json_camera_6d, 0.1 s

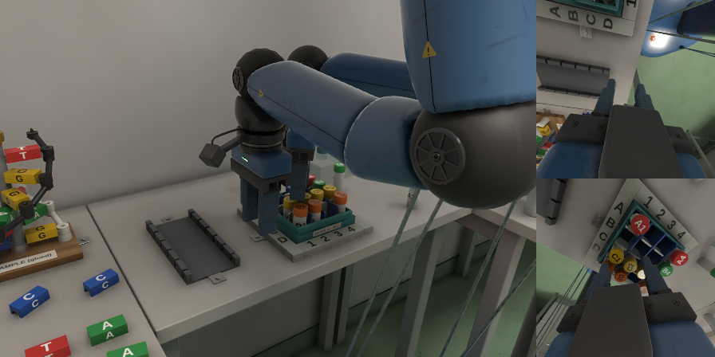R 60 15 813, -3 91 42, 17 -41 90, 58. L -15 64 667, -3 91 42, 55 37 -75, 38. Base. Camera 452, 3 -91 -42
{"right": {"position": [0.060, 0.015, 0.813], "rotation": [-0.984, -0.100, 0.146, 0.174, -0.408, 0.896], "gripper": 0.058}, "left": {"position": [-0.015, 0.064, 0.667], "rotation": [0.835, -0.212, 0.508, 0.549, 0.367, -0.751], "gripper": 0.038}, "base": [0.000, 0.000, 0.000]}

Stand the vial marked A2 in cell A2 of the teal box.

{"right": {"position": [0.111, 0.003, 0.830], "rotation": [-0.993, -0.076, 0.091, 0.114, -0.413, 0.904], "gripper": 0.075}, "left": {"position": [-0.014, 0.064, 0.667], "rotation": [0.835, -0.211, 0.508, 0.549, 0.369, -0.750], "gripper": 0.038}, "base": [0.000, 0.000, 0.000]}
